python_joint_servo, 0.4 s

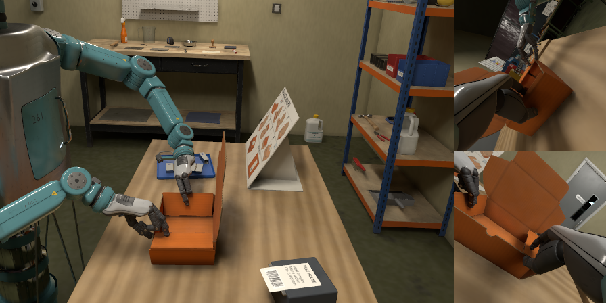R joints 0 23 -37 124 -22 -63 52, 409 -125 70, 32 9 -94, 95 -4 32, 5, tips 17 46 121, 14 88 126, 6 43 75. L joints 73 40 -110 83 -6 20 51, 481 96 48, 28 -34 -90, -4 93 -37, 0, tips 13 -41 123, 19 -65 124, 7 -46 62. Torso joints 358. Base. Camera 595 -995 657, 0 93 -38, 100 2 4
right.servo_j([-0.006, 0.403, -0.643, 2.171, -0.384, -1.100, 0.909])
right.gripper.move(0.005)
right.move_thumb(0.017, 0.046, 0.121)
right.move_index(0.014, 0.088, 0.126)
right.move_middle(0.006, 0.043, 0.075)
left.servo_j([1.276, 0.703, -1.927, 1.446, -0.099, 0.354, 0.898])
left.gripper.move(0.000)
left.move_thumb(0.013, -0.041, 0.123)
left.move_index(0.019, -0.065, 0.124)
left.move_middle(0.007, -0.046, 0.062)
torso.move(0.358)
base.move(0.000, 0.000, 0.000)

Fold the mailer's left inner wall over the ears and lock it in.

right.servo_j([0.003, 0.403, -0.641, 2.166, -0.367, -1.102, 0.905])
right.gripper.move(0.000)
right.move_thumb(0.018, 0.048, 0.120)
right.move_index(0.016, 0.085, 0.126)
right.move_middle(0.006, 0.044, 0.075)
left.servo_j([1.430, 0.603, -2.143, 1.493, -0.111, 0.176, 1.042])
left.move_thumb(0.019, -0.067, 0.111)
left.move_index(0.019, -0.045, 0.116)
left.move_middle(0.006, -0.046, 0.062)
torso.move(0.357)
